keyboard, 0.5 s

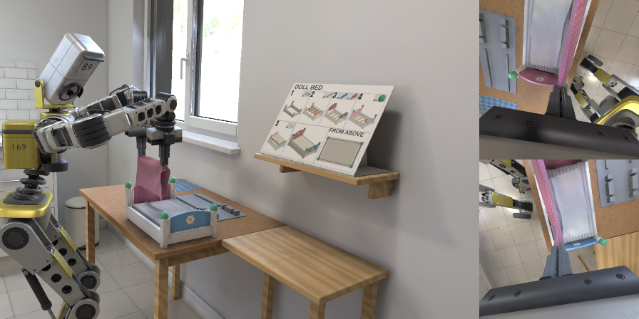R -247 261 1327, -3 98 17, 80 -8 59, 2. L -363 261 1483, 2 99 10, -80 7 -59, 2. Base. Camera 547, 1 18 98, 100 -6 0

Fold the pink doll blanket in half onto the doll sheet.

R> a5 f45 s5 k1 j2 x2 L> a5 f45 s4 k1 j2 x2
